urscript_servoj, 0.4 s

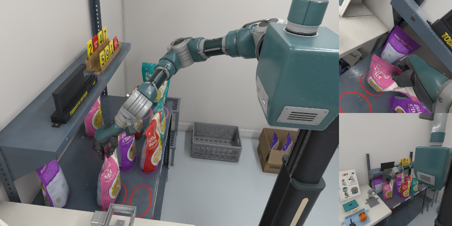R joints 65 32 -93 99 30 -63 74, 557 -15 213, 0 0 -100, 99 15 0, 0, tips 18 50 120, 21 63 128, 4 61 126, -13 65 122, -27 83 109. Torso joints 789. Base. Camera 326 658 850, 3 -83 -55, -100 -8 5
servoj([1.1396, 0.5661, -1.6221, 1.7351, 0.5254, -1.1042, 1.2864])
rq_move(255)
set_thumb([0.018, 0.050, 0.120])
set_index([0.021, 0.063, 0.128])
set_middle([0.004, 0.061, 0.126])
set_ring([-0.013, 0.065, 0.122])
set_little([-0.027, 0.083, 0.109])
set_torso([0.789])
set_base([0.000, 0.000, 0.0000])

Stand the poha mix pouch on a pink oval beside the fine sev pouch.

servoj([1.1281, 0.5785, -1.6189, 1.7522, 0.4832, -1.0946, 1.3082])
rq_move(126)
set_thumb([0.015, 0.012, 0.124])
set_index([0.021, 0.079, 0.124])
set_middle([0.004, 0.076, 0.125])
set_ring([-0.012, 0.073, 0.122])
set_little([-0.028, 0.080, 0.109])
set_base([0.000, 0.000, 0.0001])
